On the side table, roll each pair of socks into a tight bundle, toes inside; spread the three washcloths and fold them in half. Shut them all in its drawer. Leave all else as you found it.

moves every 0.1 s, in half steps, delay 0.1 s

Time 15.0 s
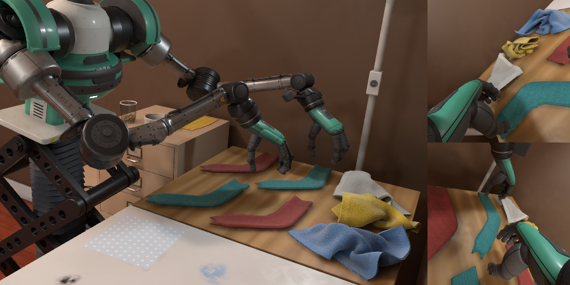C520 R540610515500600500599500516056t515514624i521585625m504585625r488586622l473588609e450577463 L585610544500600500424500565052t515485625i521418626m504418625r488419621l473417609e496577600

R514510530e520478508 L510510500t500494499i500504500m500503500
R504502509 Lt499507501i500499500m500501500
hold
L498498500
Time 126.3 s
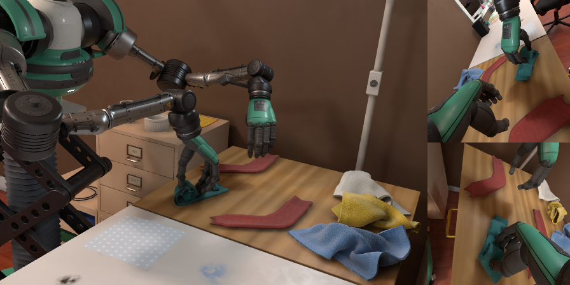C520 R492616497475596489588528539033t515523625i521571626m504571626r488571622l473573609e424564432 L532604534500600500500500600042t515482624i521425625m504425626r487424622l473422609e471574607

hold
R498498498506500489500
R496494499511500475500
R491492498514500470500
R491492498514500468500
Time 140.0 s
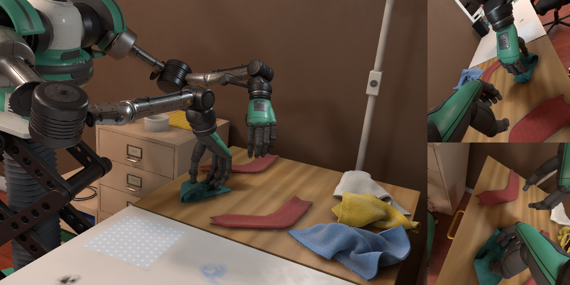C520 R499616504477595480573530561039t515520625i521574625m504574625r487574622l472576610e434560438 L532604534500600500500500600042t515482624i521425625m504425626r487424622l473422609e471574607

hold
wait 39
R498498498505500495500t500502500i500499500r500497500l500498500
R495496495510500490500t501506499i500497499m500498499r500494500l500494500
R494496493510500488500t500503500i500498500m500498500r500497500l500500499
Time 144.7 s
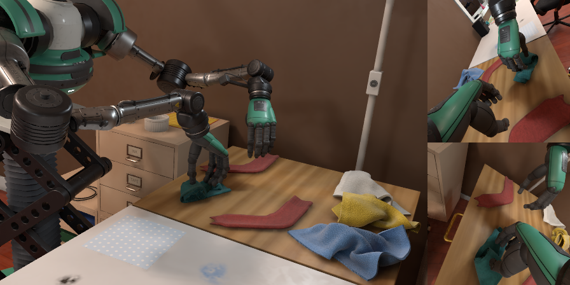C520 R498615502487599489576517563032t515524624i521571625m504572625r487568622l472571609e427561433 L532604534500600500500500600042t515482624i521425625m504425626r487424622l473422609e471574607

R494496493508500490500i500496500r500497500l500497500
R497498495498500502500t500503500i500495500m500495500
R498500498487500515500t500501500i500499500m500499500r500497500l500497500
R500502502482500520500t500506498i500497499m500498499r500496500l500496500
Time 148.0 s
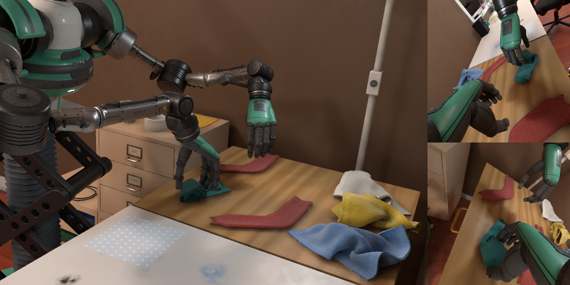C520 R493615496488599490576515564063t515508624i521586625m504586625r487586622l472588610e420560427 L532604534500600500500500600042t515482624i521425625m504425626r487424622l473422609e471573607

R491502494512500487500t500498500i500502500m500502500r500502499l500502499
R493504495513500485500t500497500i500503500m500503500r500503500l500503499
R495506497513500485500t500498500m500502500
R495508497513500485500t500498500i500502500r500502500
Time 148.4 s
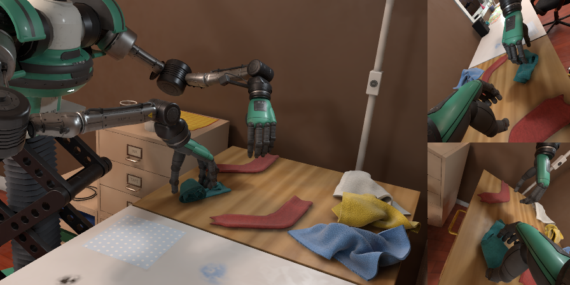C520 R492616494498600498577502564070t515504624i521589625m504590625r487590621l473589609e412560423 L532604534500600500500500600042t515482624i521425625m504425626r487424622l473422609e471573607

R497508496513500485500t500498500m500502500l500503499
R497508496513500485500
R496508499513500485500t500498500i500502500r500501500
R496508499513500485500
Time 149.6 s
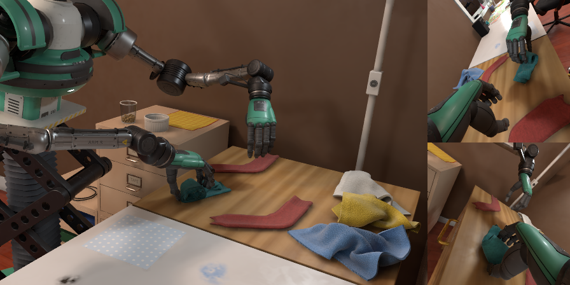C520 R492619495522596518573472562055t516515625i521582625m504587625r487584621l473586609e400562420 L532604534500600500500500600042t515482624i521425625m504425626r487424622l473422609e471573607

R505502505504500497500t500509499i500492500m500492500r500492500l500493500
R503500504504500497500t500505500i500494500m500493501r500492500l500493500
R503498504503500495500t500501500r500493500l500494500
R505500503i500497500m500496500r500494500l500494500
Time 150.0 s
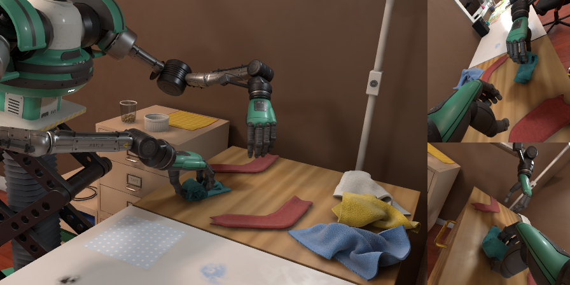C520 R493620496524595520573469561034t516526623i521573625m504578625r487575622l473577609e400563420 L532604534500600500500500600042t515482624i521425625m504425626r487424622l473422609e471573607

R505500505502500498500t500499500m500497500r500496500l500496500
R505500503504500497500t500498501i500499500r500499500l500499500
R505500503t499496501i500502500m500498500r500503500l500504500
R503500504500500500500t499496501l500504500
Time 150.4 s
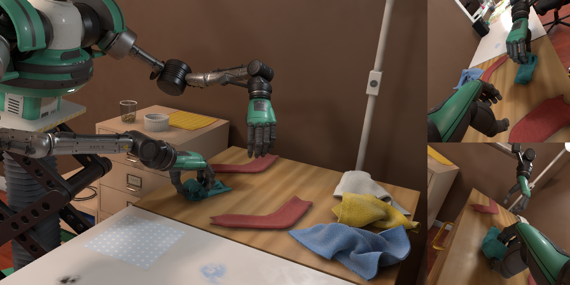C520 R494620497526594522572466560033t516524624i521570625m504573625r487570622l473572609e401564421 L532604534500600500500500600042t515482624i521425625m504425626r487424622l473422609e471573607

R503498505496500503500t499499500i500500501m500498500r500501500l500501500
R505498503496500503500t500502500i500498500m501500500r500496500l500495500
R505498503496500503500t501509499i500495500m500499500r500495500e513496501
R503498504495500505500t501514497i500493498m500497499l500496500
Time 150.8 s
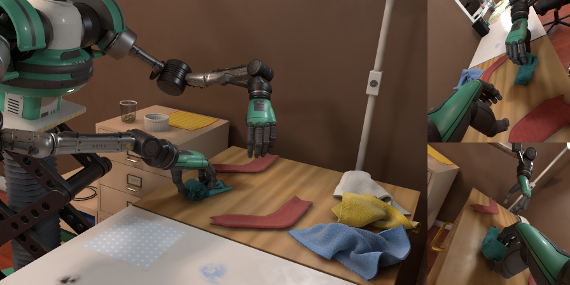C520 R495619498525595521572467561034t515523624i521571626m504572625r487571622l472573609e402564421 L532604534500600500500500600042t515482624i521425625m504425626r487424622l473422609e471573607

R503496504495500505500t501513497i500493498m500496499r500497500l500497500
Rt501509498i500494499m500496499r500497500l500497500
Rm500497500
Rt500502500i500498500r500498500l500498500
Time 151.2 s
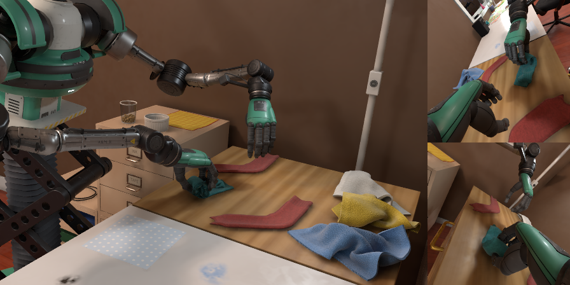C520 R496619498522596518573471562017t516535622i521565624m504569624r487566622l472568609e404564422 L532604534500600500500500600042t515482624i521425625m504425626r487424622l473422609e471574607

Rt500499501r500497500l500497500
R500500502498500502500t500499501i500499500
R503498504492500510500t500497501i500500501r501500500l500500499
R506496507485500517500t500495501i500502501m500500501r500503500l500504500
R510496508480500521500t499493501i500503500m500501501r500505500l500506500
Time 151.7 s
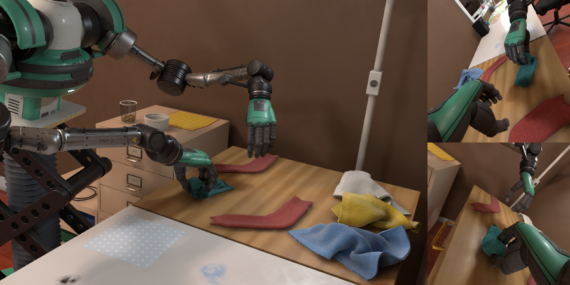C520 R496619498517597515574477563019t516532623i521565625m504567625r488563622l472565609e408564423 L532604534500600500500500600042t515482624i521425625m504425626r487424622l473422609e471574607

R510496508478500523500i500502500l500504500
R508494509480498523500t500496501
R508494509480498523500t500499500m500499500
R508496509480500523500t500501500
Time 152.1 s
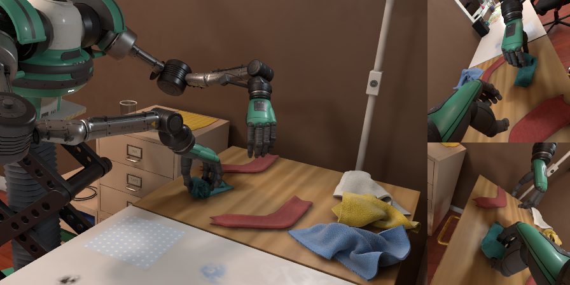C520 R497618499503600502576497565027t515526624i521568625m504568625r487568622l472570609e416563426 L532604534500600500500500600042t515482624i521425625m504425626r487424622l473422609e471574607

R508496509480500523500i500499500r500499500l500499500
R508496509480498521500
R508496509478498521500t500501500r500498500l500498500
R508496509478500523500r500499500l501500500
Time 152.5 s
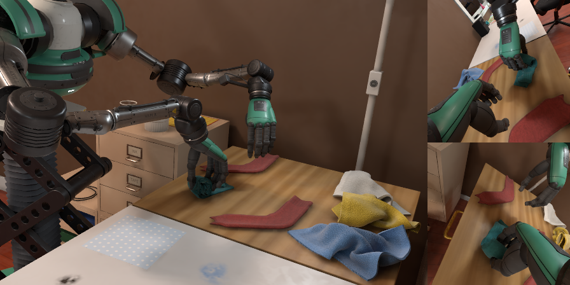C520 R498618501484598486574521564026t515526624i521567625m504567625r487567622l472569609e430561435 L532604534500600500500500600042t515482624i521425625m504425626r487424622l473422609e471574607

R508496509480500523500t500501500i500499500r500499500l500499500
R510496508480500521500m500499500r500501500
R510496508480500521500t500501500r500499500l500498500
R508498509480498523500r501500500l501500500
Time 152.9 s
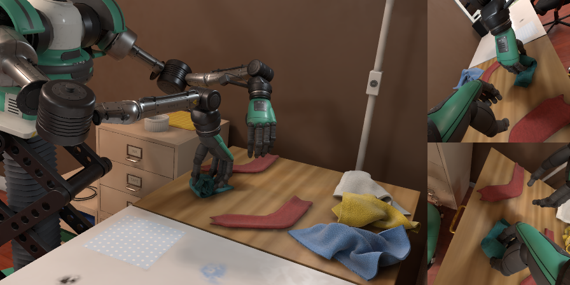C520 R499617502470591473569540560025t515527624i521566625m504567625r487566622l472568609e437559442 L532604534500600500500500600042t515482624i521425625m504425626r487424622l473422609e471574607

R508498509480498523500t500501500i500499500r500498500l500499500
R508498507480500521500t500501500m500499500r499500500l500501500
R508498507480500521500r500499500l500499500
R508498507480500521500t500501500r500501500l500500501
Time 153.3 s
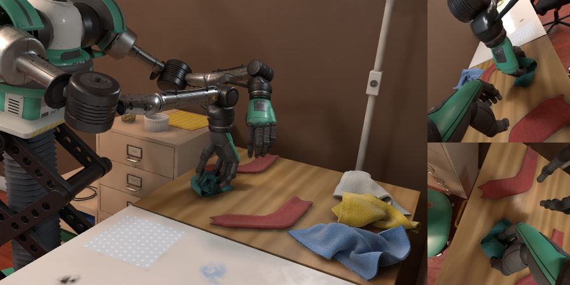C520 R500616503454578459559562552023t515528625i521566625m504566625r487565622l472568609e447556457 L532604534500600500500500600042t515482624i521425625m504425626r487424622l473422609e471574607

R508498509482498520500l500499500
R503498505488498513500l500501500
R500498502l500500499
Rr500499500
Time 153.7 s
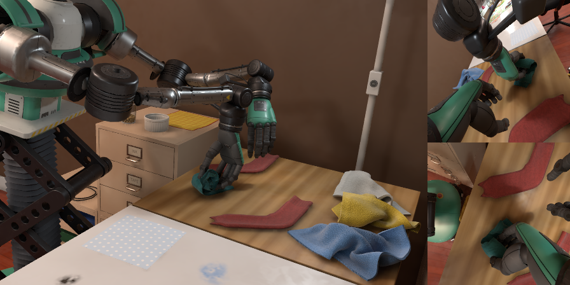C520 R501616504445568451550574546022t515528625i521565625m504565625r487566622l472567609e451555466 L532604534500600500500500600042t515482624i521425625m504425626r487424622l473422609e471574607

hold
hold
R500498502502500498500r500501500l500501501e501492494
R503498504505500495500t500499500i500501500m500501500r500502500l500502501
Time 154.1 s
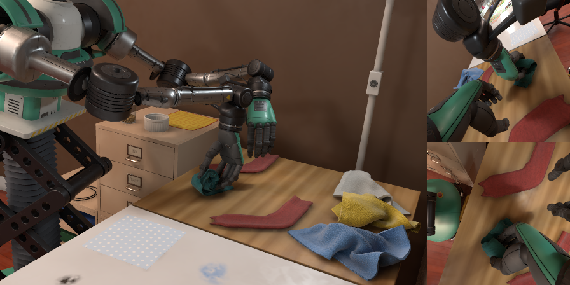C520 R501616504446568451550573546022t515528625i521565625m504565625r487565622l472567609e451554465 L532604534500600500500500600042t515482624i521425625m504425626r487424622l473422609e471574607

R503498504505500495500
R502498502505502495500t500498500i500502500m500502500r500502500l500501500
R502498502507500492500i500501500r500501500
R503498504507500492500i500501500m500502500r500501500l500502500
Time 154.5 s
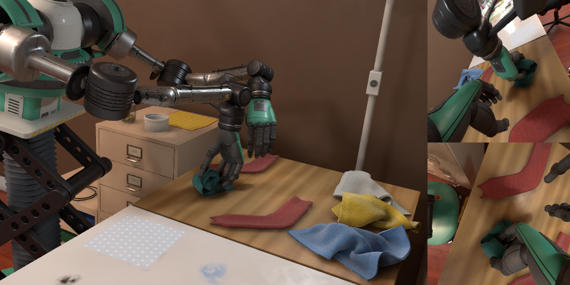C520 R502615505448571453553570548025t515527625i521567626m504567625r487567622l472569610e451554464 L532604534500600500500500600042t515482624i521425625m504425626r487424622l473422609e471574607

R503498504505500495500t500499500i500501500m500501500r500501500
R502498502505500495500t500498500i500502500m500501500r500502500l500502500
R502498502509500492500m500501500
R501498504510500490500t500498500i500502500m500502500r500502500l500502500
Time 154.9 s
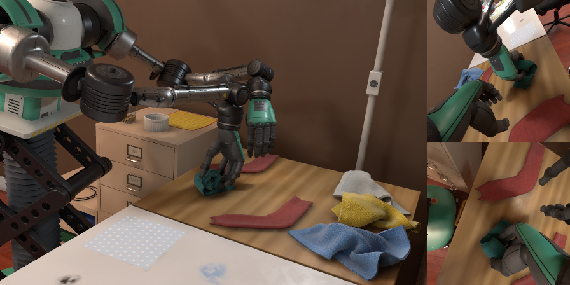C520 R503615506451576456556566551028t515525625i521568626m504568625r487569622l472571610e450554461 L532604534500600500500500600042t515482624i521425625m504425626r487424622l473422609e471574607

R500500502510500488500
R500500502512500487500t500498500i500502500m500502500r500502500l500502500
R502500502512500487500i500501500
R503498504510500490500t500498500i500501500m500502500r500502500l500502500
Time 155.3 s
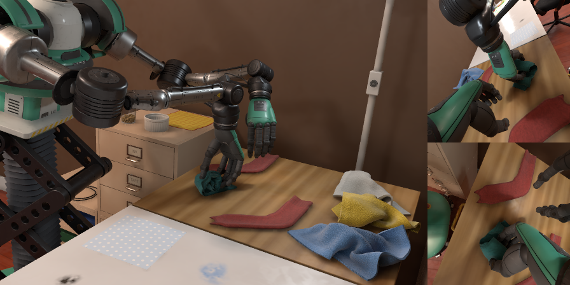C520 R503616506458583462562556555032t515523625i521570626m504570626r487571622l472573610e447556456 L532604534500600500500500600042t515482624i521425625m504425626r487424622l473422609e471574607

R503498504510500490500i500501500
R502500502512500487500t500498500i500502500l500502500
R500500502512500487500m500501500r500501500
R500498502512500489500t500498500i500502500m500502500r500502500l500502500
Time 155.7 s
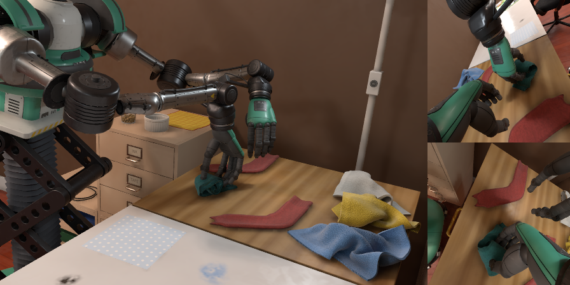C520 R505616507466589469566546559036t515522625i521572626m504572626r487573622l472575610e444557451 L532604534500600500500500600042t515482624i521425625m504425626r487424622l473422609e471574607

R500498502510500490500
R501500504510500490500
R500500502507500492500
R500500500
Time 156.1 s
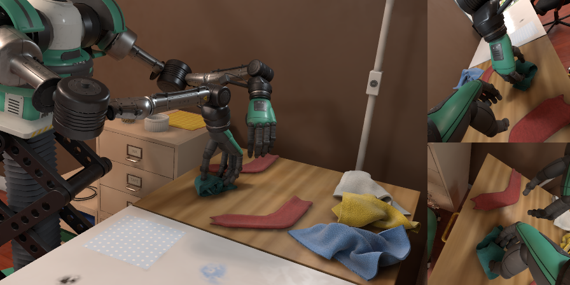C520 R505616508474594477570535563039t515520625i521574626m504574626r487575622l472577610e440559446 L532604534500600500500500600042t515482624i521425625m504425626r487424622l473422609e471574607

hold
hold
hold
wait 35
R498496498509500492500m500499500r500499500l500499500
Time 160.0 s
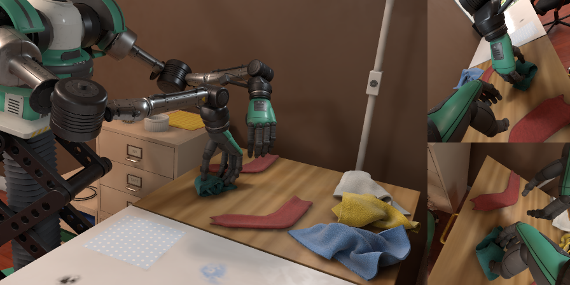C520 R505616508475594477570534563039t515520625i521574626m504574626r487575622l472577610e440559446 L532604534500600500500500600042t515482624i521425625m504425626r487424622l473422609e471574607

R495492497515500485500t500501500i500499500
R493492497518500480500
R493492497518500480500t500502500m500499500r500497500l501499500
R495492497518500480500t500501500i500499500r500499500
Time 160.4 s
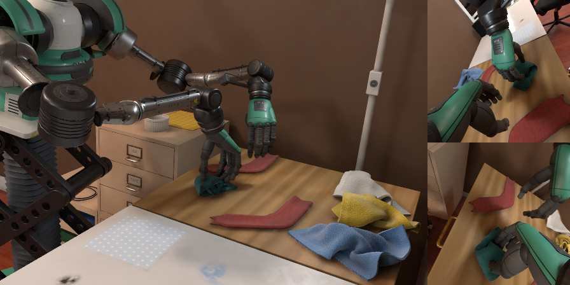C520 R505615508484598485573522565038t515520625i521573626m504573626r487574622l472576610e435561441 L532604534500600500500500600042t515482624i521425625m504425626r487424622l473422609e471574607

R495492497519500482500t500501500i500499500r500498500l500499500
R495494497519500482500m500499500r501500500
R495496497517500482500i500499500r500498500
R495498497505500495500t501505499i500497499m500498499r500494500l500494500e490496490
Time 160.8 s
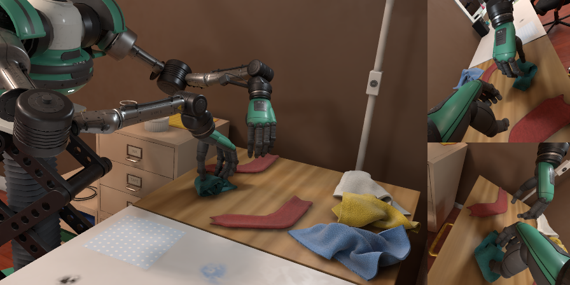C520 R505613507500600500574500567036t515521625i521572626m504572626r488572622l472575610e425564433 L532604534500600500500500600042t515482624i521425625m504425626r487424622l473422609e471574607

R498500498491500508500t500503500i500497500m500497500r500498500l500499500
R502502500487500515500t500503500m500499500r500496500l500495500
R500504500487500515500t500506499i500497500m500498500r500497500l500496500
R500502500485500515500t500499500i500499500m500499500r500499500l500497500
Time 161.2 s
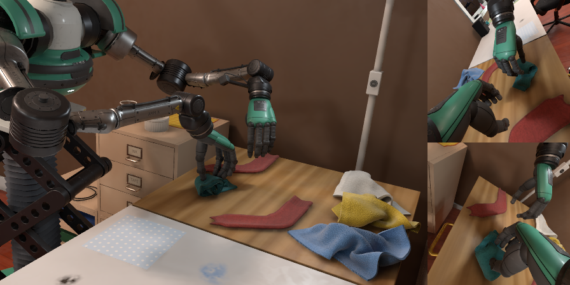C520 R504613507496600497574505567030t515525624i521569625m504570625r488568622l472572610e428562434 L532604534500600500500500600042t515482624i521425625m504425626r487424622l473422609e471574607

R498502500485500515500t500504499i500497499m500498499r500497500l501496499
R500502498485500515500t501508498i500495499m500497499
R500502498487500515500t501513497i500493498m500496499
R500498500486500513500t501508498i500496499l500499500
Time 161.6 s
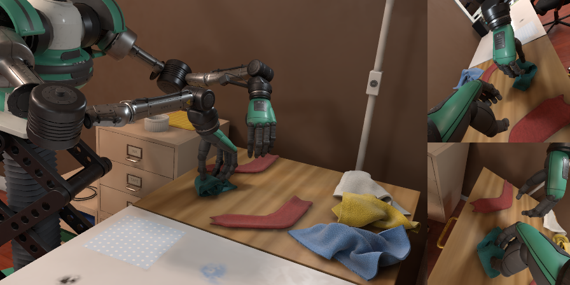C520 R504614506485598486573520565022t515529623i521566625m504568625r488564622l473566609e433560439 L532604534500600500500500600042t515482624i521425625m504425626r487424622l473422609e471574607

R498496500488500513500t500503500m500499500r500499500
R498496498488500513500t499496501i500502501m500501501r500501500l500501501
R500496498488500513500t499491502i500505501m500503501r500504500l500504500
R500496500488500513500t499485502i500510501m500507501r500510500l500510500
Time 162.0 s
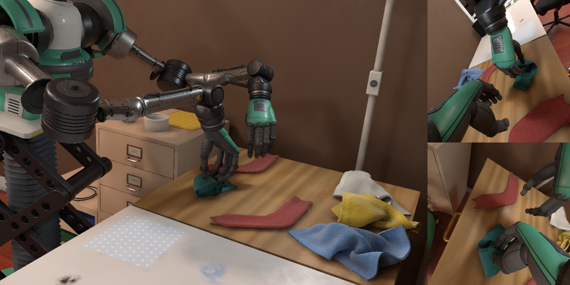C520 R503614506475594478570533563013t516536622i521562624m504566624r488563622l473565609e438558443 L532604534500600500500500600042t515482624i521425625m504425626r487424622l473422609e471574607

R498494500490500510500t500491502i500505501m500502501r500505500l500505500
R495496497498500500500t500490501i500507501m500506500r500507500l500507500
R494500493507500492500t500497501i500502501m500502500r500502500l500502500
R492502491512500487500t500493500i500507500m500507500r500506500l500506500
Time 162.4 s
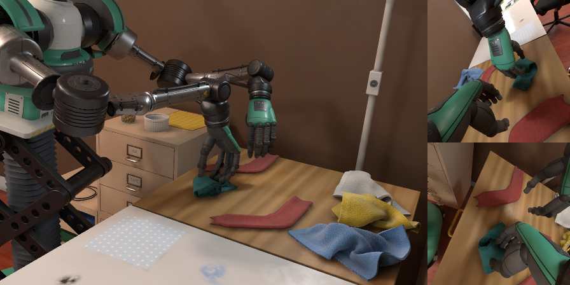C520 R503613506470591472568541561032t515523624i521571625m504571626r488571622l473573609e441557446 L532604534500600500500500600042t515482624i521425625m504425626r487424622l473422609e471574607

R492502493512500487500t500499500i500501500m500501500r500501500l500501500
R493502495512500487500t500494500i500506500m500506500r500506500l500506500
R493504495512500487500t500499500i500501500m500501500r500501500l500501500
R493502495512500487500t500494500i500506500m500506500r500506500l500506500
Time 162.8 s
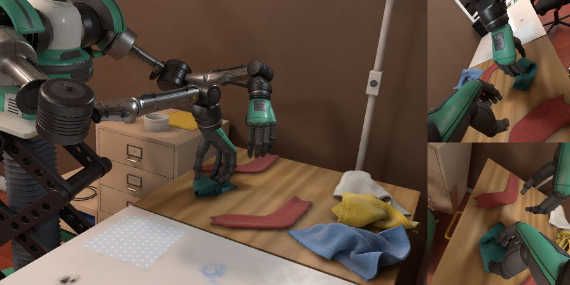C520 R501614504478596480571529564042t515518625i521575626m504576625r487576622l472578609e435559440 L532604534500600500500500600042t515482624i521425625m504425626r487424622l473422609e471574607

R493502495512500489500
R495500497509500492500
hold
R500500500
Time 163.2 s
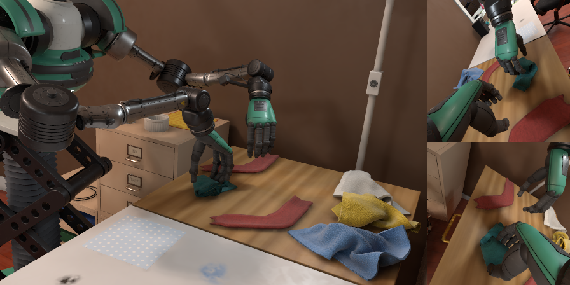C520 R500614504487598488573518566054t515513625i521581626m504581626r487582622l472584609e429561435 L532604534500600500500500600042t515482624i521425625m504425626r487424622l473422609e471574607

hold
hold
R498500498505500495500t500498500i500502500m500502500r500502500l500502500
R495502495510500490500
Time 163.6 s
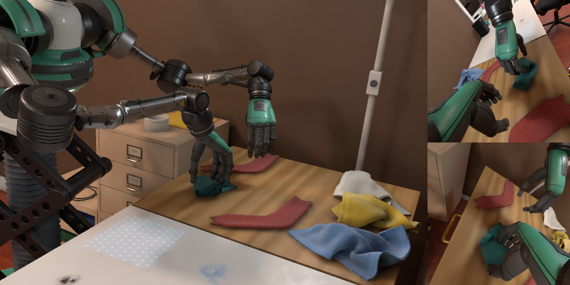C520 R501614504488599489573516566055t515512625i521582626m504582626r487582622l472584609e429561434 L532604534500600500500500600042t515482624i521425625m504425626r487424622l473422609e471574607

R492504493512500487500t500496500i500504500m500504500r500504500l500504500
R491504494512500487500t500498500i500502500m500502500r500502500l500502500e471500478
R493504495513500485500t500497500i500502500m500502500r500503500l500502500
R495506497517500482500i500502500m500502500
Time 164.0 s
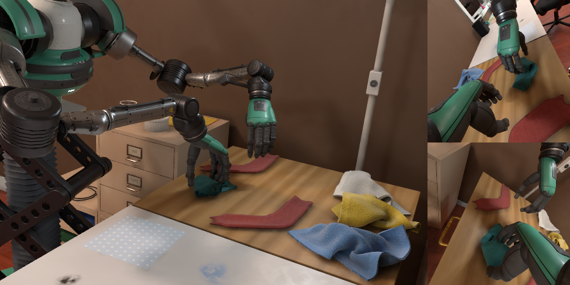C520 R499615503497600496574505567061t515509625i521585626m504585625r487585622l472588609e424562431 L532604534500600500500500600042t515482624i521425625m504425626r487424622l473422609e471574607

R495510497519500482500
R495510495518500480500t500498500r500501500l501501500
R495508497518500480500
R495510497518500480500i500501500m500501500r500501500
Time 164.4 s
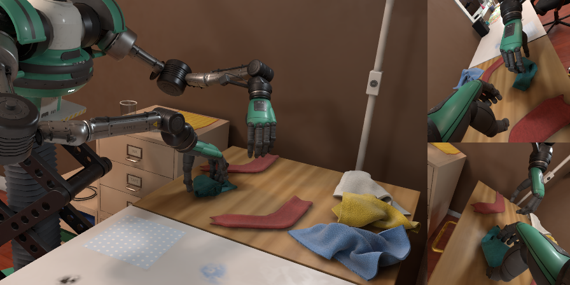C520 R499617502513599511573483566065t515507625i521586626m504587625r487587622l473589609e413565426 L532604534500600500500500600042t515482624i521425625m504425626r487424622l473422609e471574607

R495510497519500482500
R495510497517500482500t500502500i500499500m500498500r500498500l499500500
R498506500514500487500i500499500m500499500r500495500l499496500
R502506502509500492500t501507500i500497500m500498500r500495500l499496500
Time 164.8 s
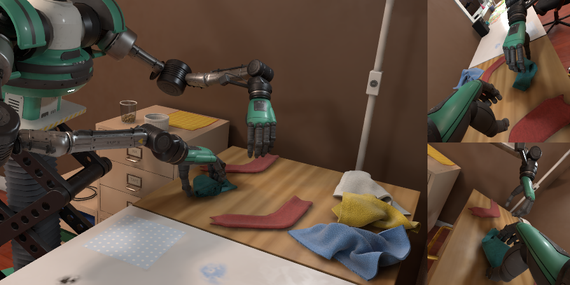C520 R499618502525594522570466563065t514507625i521586626m504586625r487585622l473586610e407566424 L532604534501600500500500600042t515482624i521425625m504425626r487424622l473422609e471573607

R505508505505500495500t501513500i500494500m500497500r500496500l500497499
R505508505505500495500t501510500r500497500
R505506505505500493500t501513498i500492499m500494499r500495500l500498498
R503504505505500493500t500511498i500491499m500492499r500493500l500495499
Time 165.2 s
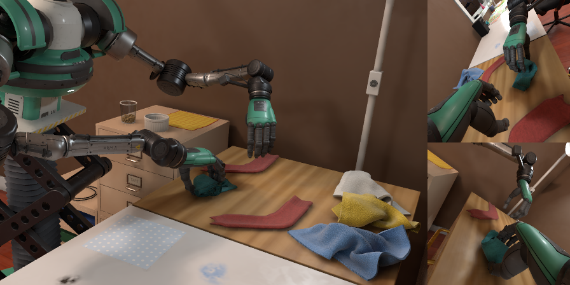C520 R500619503529592525569462562049t516518624i521581626m504583625r487581622l473582610e406567424 L532604534500600500500500600042t515482624i521425625m504425626r487424622l473422609e471574607

R503502505507500494500t500510498i500492499m500491499r500493500l500494500
R505500503507500494500t500508499i500493500m500493500r500493500l500494500
R505500503505500495500t500504500m500495500r500494500l500494500
R503500504505500495500t500503500i500496500m500495500r500494500l500494500
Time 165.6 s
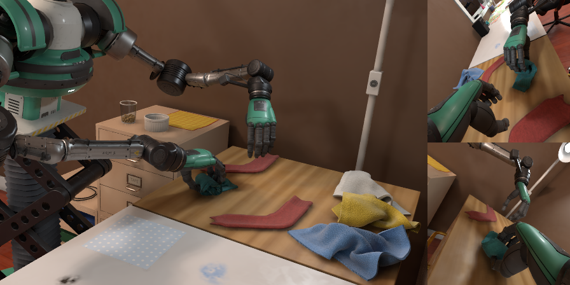C520 R501619504533590530567456560027t516530623i521570625m504573625r487571622l473574609e406568424 L532604534500600500500500600042t515482624i521425625m504425626r487424622l473422609e471574607

R503500505505500493500t500501500m500496500r500495500l500495500
R503500504503500495500t500500501m500497500r500496500l500496500
R503498504t500498501m500499500r500499500l500499500
R503498504498500502500t499496501i500501500r500502500l500502500
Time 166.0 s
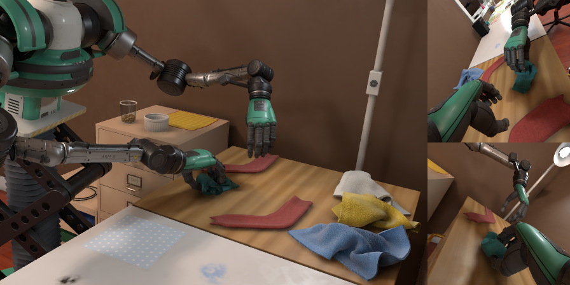C520 R502619505536588532565452559025t516529623i521568625m504569625r487566622l473568609e406568425 L532604534500600500500500600042t515482624i521425625m504425626r487424622l473422609e471574607

R505498503497500505500t499495501m500501501r500504500l500504500
R503498504495500505500m500500501r500502500l500502500
R503496504495500505500
R502496502495500505500i500499500
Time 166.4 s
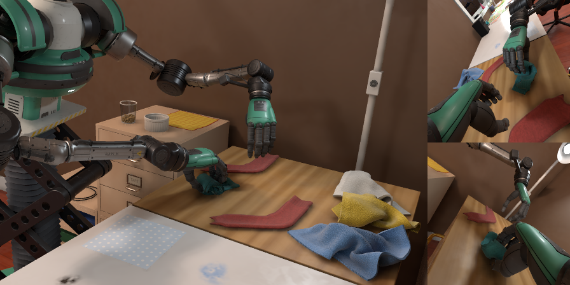C520 R502619505533590529567456560030t515525624i521569625m504569626r487569622l473571609e407569425 L532604534500600500500500600042t515482624i521425625m504425626r487424622l473422609e471574607

Rt500501500
Rt500501500
hold
hold
R503498505492500510500
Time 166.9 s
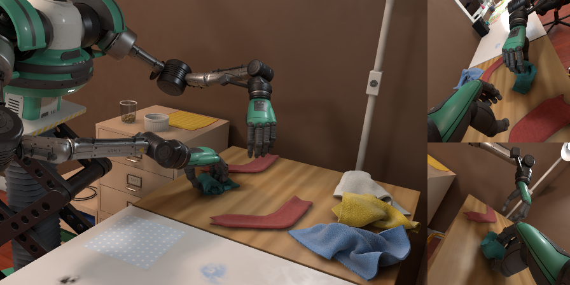C520 R503618505531591528567458561029t515525624i521568625m504569626r487569622l473571609e408569426 L532604534500600500500500600042t515482624i521425625m504425626r487424622l473422609e471574607

R508496509484500520500
R510492508480500523500
R508492509478502523500
R508494509478502523500
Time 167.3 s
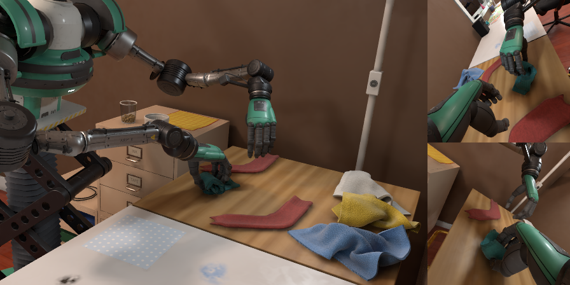C520 R504618507517597515573477565029t515525624i521568625m504569626r487569622l473571609e416568429 L532604534500600500500500600042t515482624i521425625m504425626r487424622l473422609e471574607

R508494507478500523500m500499500
R509494506478500523500
R510494508478502523500
R510494508480502523500
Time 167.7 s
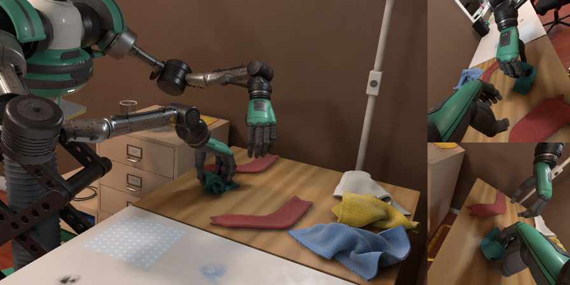C520 R505617508499600500575501566028t515525624i521568625m504568626r487569622l473571609e426565435 L532604534500600500500500600042t515482624i521425625m504425626r487424622l473422609e471573607

R508494509480500523500t500501500r500499500l500499500
R508494509478500523500
R508496509478502523500
R510496508478502523500
